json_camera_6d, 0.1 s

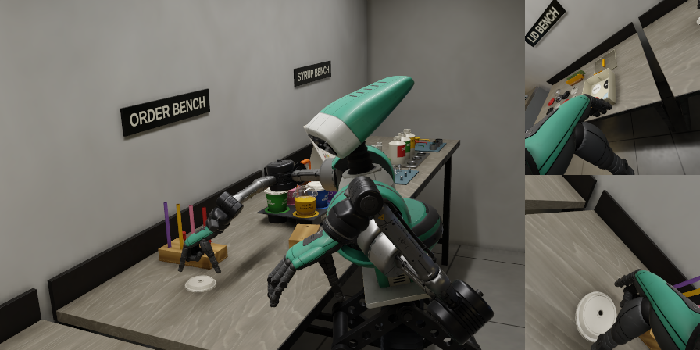R -188 277 1712, 5 97 25, -97 0 23, 71, tips 15 -12 123, 15 104 124, 6 44 74, -10 40 66, -21 39 59. L 83 221 1065, 5 96 26, 99 -2 -13, 96, tips 15 12 123, 21 -106 124, 4 -106 125, -13 -107 122, -28 -104 102. Base. Camera 751, -5 -97 -26
{"right": {"position": [-0.188, 0.277, 1.712], "rotation": [-0.220, 0.257, -0.941, -0.974, -0.004, 0.227], "gripper": 0.071, "thumb": [0.015, -0.012, 0.123], "index": [0.015, 0.104, 0.124], "middle": [0.006, 0.044, 0.074], "ring": [-0.010, 0.040, 0.066], "little": [-0.021, 0.039, 0.059]}, "left": {"position": [0.083, 0.221, 1.065], "rotation": [0.124, -0.262, 0.957, 0.991, -0.018, -0.133], "gripper": 0.096, "thumb": [0.015, 0.012, 0.123], "index": [0.021, -0.106, 0.124], "middle": [0.004, -0.106, 0.125], "ring": [-0.013, -0.107, 0.122], "little": [-0.028, -0.104, 0.102]}, "base": [0.000, 0.000, 0.000]}

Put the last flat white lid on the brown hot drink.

{"right": {"position": [-0.183, 0.292, 1.717], "rotation": [-0.211, 0.266, -0.941, -0.976, -0.001, 0.219], "gripper": 0.071, "thumb": [0.015, -0.012, 0.123], "index": [0.015, 0.106, 0.124], "middle": [0.006, 0.044, 0.074], "ring": [-0.010, 0.040, 0.066], "little": [-0.021, 0.039, 0.059]}, "left": {"position": [0.083, 0.221, 1.065], "rotation": [0.124, -0.262, 0.957, 0.991, -0.017, -0.133], "gripper": 0.096, "thumb": [0.015, 0.012, 0.123], "index": [0.021, -0.106, 0.124], "middle": [0.004, -0.106, 0.125], "ring": [-0.013, -0.107, 0.122], "little": [-0.028, -0.104, 0.102]}, "base": [0.000, 0.000, 0.000]}
